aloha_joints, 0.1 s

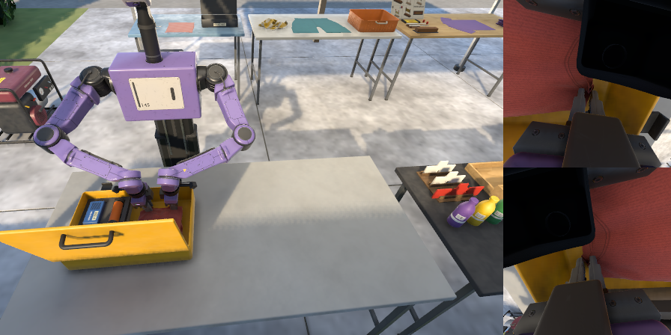R joints 65 33 87 97 -76 -91 3, 427 -78 33, -14 8 -99, 99 -2 -14, 12. L joints 56 24 99 91 -80 -102 6, 429 30 33, -15 -8 -99, -99 2 15, 12. Torso joints 818. Base. Camera 1203 246 999, -71 11 -70, 12 99 3
[0.981, 0.424, 1.723, 1.596, -1.390, -1.776, 0.107, 0.13, 1.142, 0.584, 1.526, 1.694, -1.331, -1.582, 0.049, 0.13, 0.818, 0.000, 0.000, 0.000]

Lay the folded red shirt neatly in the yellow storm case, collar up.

[0.980, 0.429, 1.719, 1.607, -1.391, -1.774, 0.113, 0.13, 1.142, 0.587, 1.522, 1.705, -1.334, -1.580, 0.055, 0.18, 0.818, 0.000, 0.000, 0.000]
